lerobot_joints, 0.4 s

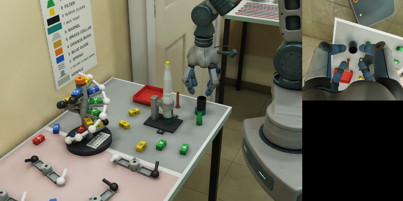R joints 117 -78 4 130 0 47 -60, 204 -331 110, 0 0 -100, 94 34 0, 56, tips 0 -37 158, 37 0 157, 0 38 157, -38 0 157. Torso joints 550. Base. Camera 563 723 727, -14 -84 -52, -98 19 -3
{"j1.pos": 117.2, "j2.pos": -77.6, "j3.pos": 3.7, "j4.pos": 129.5, "j5.pos": 0.2, "j6.pos": 46.6, "j7.pos": -59.5, "grip.pos": 35, "thumb_x.pos": 0.0, "thumb_y.pos": -37.3, "thumb_z.pos": 157.7, "index_x.pos": 37.5, "index_y.pos": 0.0, "index_z.pos": 157.3, "middle_x.pos": 0.0, "middle_y.pos": 37.6, "middle_z.pos": 157.3, "ring_x.pos": -37.8, "ring_y.pos": 0.0, "ring_z.pos": 157.5, "t1.pos": 550.0, "forward.pos": 0.0, "left.pos": 0.0, "turn_left.pos": 0.0}

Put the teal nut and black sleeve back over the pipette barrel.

{"j1.pos": 116.1, "j2.pos": -76.3, "j3.pos": 11.9, "j4.pos": 133.1, "j5.pos": 0.2, "j6.pos": 34.9, "j7.pos": -59.7, "grip.pos": 35, "thumb_x.pos": 0.0, "thumb_y.pos": -37.3, "thumb_z.pos": 157.7, "index_x.pos": 38.2, "index_y.pos": 0.0, "index_z.pos": 156.9, "middle_x.pos": 0.0, "middle_y.pos": 37.7, "middle_z.pos": 157.3, "ring_x.pos": -37.7, "ring_y.pos": 0.0, "ring_z.pos": 157.4, "t1.pos": 550.0, "forward.pos": 0.0, "left.pos": 0.0, "turn_left.pos": 0.0}
